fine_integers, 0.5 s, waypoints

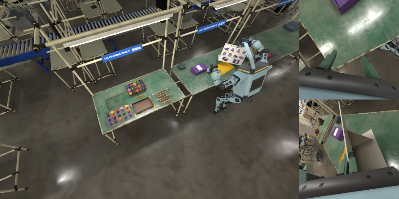R 603 -343 1117, 20 82 -54, 66 -52 -54, 3. L 349 499 1069, 22 0 -98, -68 -71 -16, 70. Base. Camera -499 1843 2548, 48 -19 -85, -42 -91 -4
60329,-34348,111731,-20989,-6814,-6418,278,34880,49917,106907,-28138,11522,-3142,6954,0,0,0

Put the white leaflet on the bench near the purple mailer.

52008,-15923,113341,-18655,-10874,-4110,0,34852,49938,106919,-28132,11520,-3154,6954,0,20,0
